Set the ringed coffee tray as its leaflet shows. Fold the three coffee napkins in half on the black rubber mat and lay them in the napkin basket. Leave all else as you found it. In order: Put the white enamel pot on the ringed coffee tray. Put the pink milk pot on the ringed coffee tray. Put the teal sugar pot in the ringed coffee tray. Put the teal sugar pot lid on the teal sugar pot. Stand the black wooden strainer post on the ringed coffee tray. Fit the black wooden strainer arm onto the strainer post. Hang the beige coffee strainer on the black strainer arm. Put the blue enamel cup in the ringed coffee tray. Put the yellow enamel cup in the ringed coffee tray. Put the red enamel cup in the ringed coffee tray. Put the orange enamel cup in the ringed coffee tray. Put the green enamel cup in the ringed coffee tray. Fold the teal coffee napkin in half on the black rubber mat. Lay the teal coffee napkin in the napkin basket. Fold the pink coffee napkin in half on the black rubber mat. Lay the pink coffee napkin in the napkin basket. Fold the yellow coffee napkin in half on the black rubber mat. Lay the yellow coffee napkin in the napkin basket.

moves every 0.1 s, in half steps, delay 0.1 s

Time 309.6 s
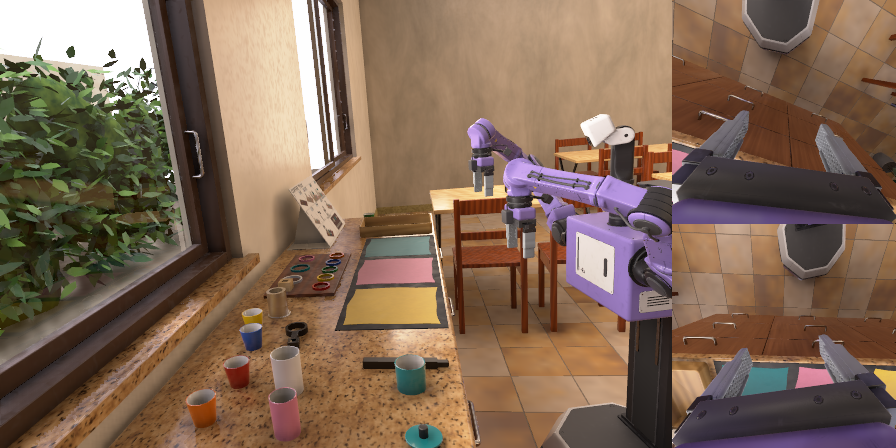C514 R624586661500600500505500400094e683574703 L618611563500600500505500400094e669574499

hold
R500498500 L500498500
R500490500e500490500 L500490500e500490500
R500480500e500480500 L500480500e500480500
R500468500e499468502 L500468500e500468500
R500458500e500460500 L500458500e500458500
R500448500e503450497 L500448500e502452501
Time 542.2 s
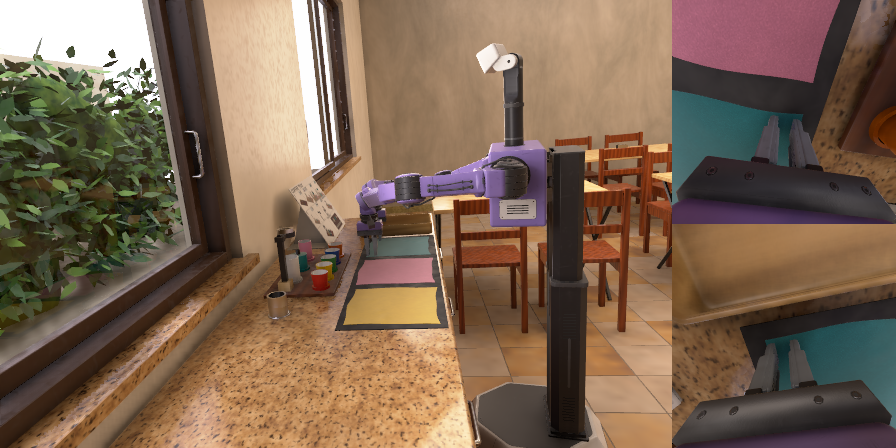C514 R530638731500600500598500483013e611587752 L520639680500600500402499517014e549565603

R499508502
hold
R499508502500500500496 L497508500500500500495
hold
hold
hold
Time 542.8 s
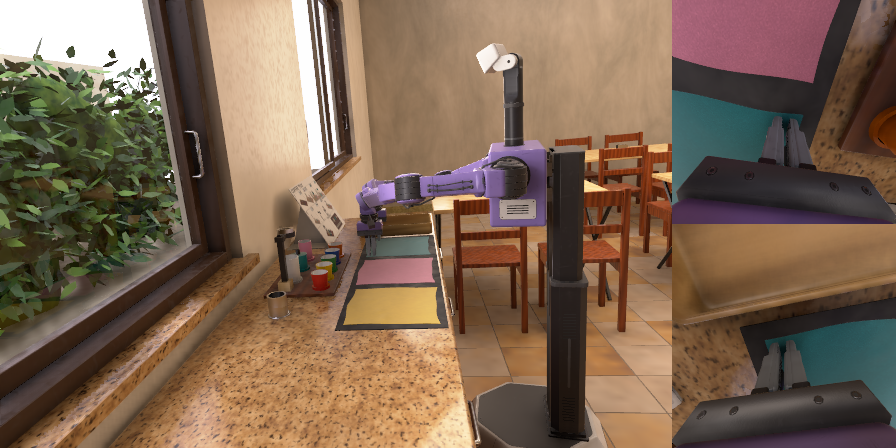C514 R530638731499600500598501482009e611587752 L520639680499600501402499517009e549565603

R496508502498500499497 L497508500498500499497
hold
L497508500500500500505
hold
R497508503500500500495 L497510500500500500495
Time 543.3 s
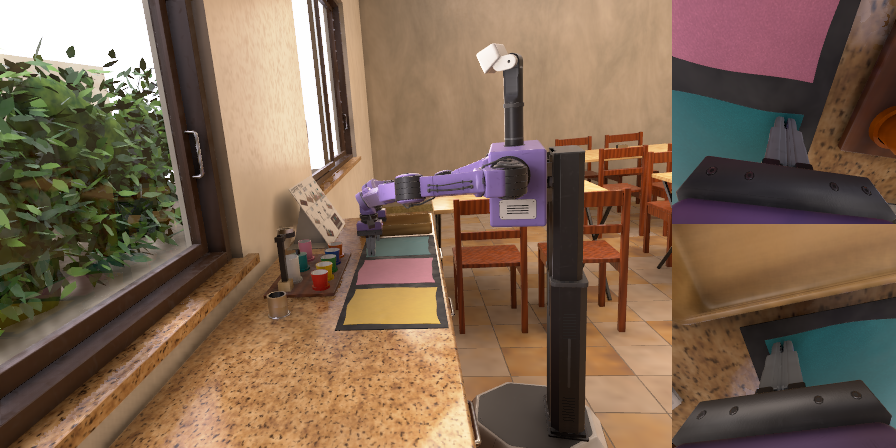C514 R530638731500600500598500482003e611586752 L520639680499600500402499517004e549565603

hold
R499506502 L497508500
R499508502
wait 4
R499496502501500498500 L498496499
R500488503501500498540 L501488498500500497540
R511486499501498498540 L513486498500500497540
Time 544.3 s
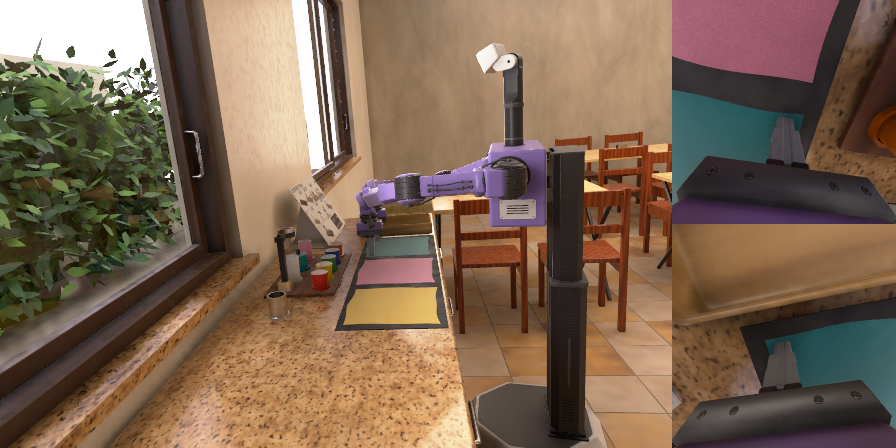C514 R530638731500600500598500482000e611586752 L520638680500600500402500517000e549564603

R524490494498500499540 L525488495498500499540
R524494494500500500533 L522494495500500500525
L513498498
hold
hold
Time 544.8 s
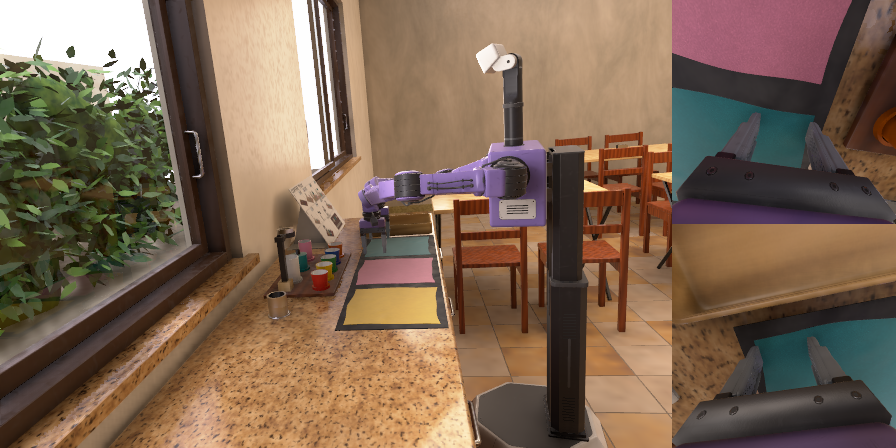C514 R533636731500600500598500483064e613585755 L524636679500600500401500517064e549562602

R499502502
hold
hold
hold
hold
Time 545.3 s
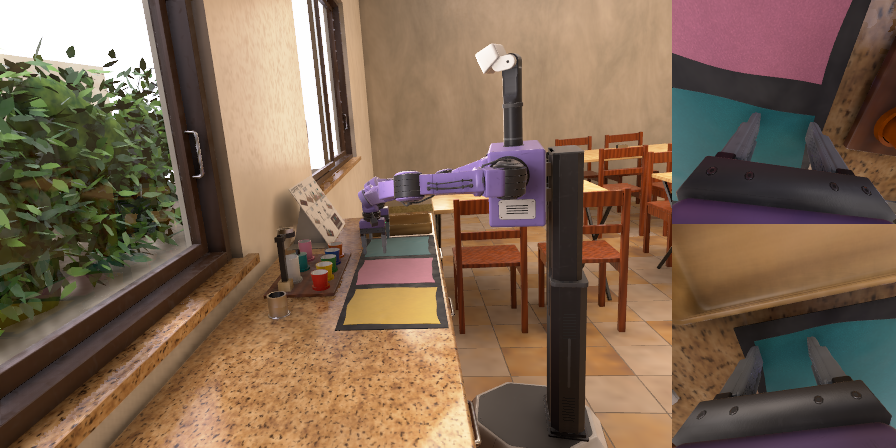C514 R533636731500600500598500483064e613585755 L523636679501600500401501517064e549563602

hold
hold
R501506498 L501504498
R503514497 L503514500
R503520497 L501520498
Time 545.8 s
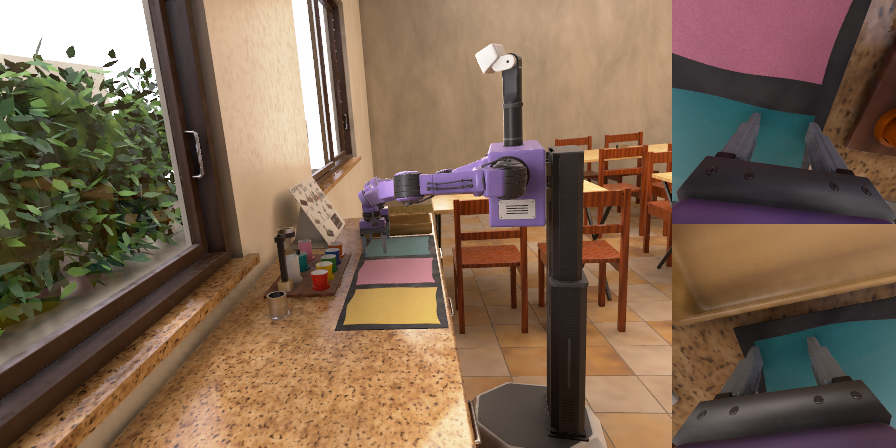C514 R533638731500600500598500483064e613586755 L524637679501600500402501517064e549563602

R501518498 L500518500
R502514501 L500512500
hold
R500512500 L500510500
R500510500
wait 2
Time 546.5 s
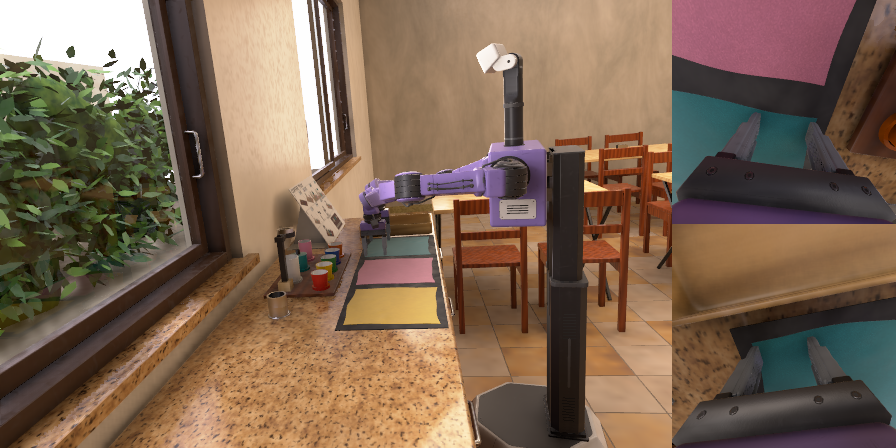C514 R533638730500600500598500483063e613586755 L524639679500600500402500517064e549563602

R500508500 L500508500
hold
hold
R500508500498500499495 L500508500498500499494
hold
R500510500
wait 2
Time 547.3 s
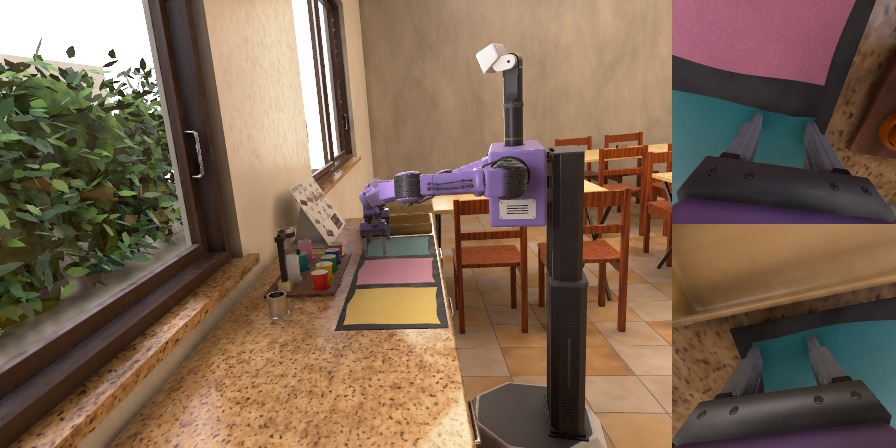C514 R533638730500600500598500483064e613586755 L524639679500600500401500517059e549563602

R500508500
L500510500
hold
R502510501500500500494 L500508500501500498494
hold
hold
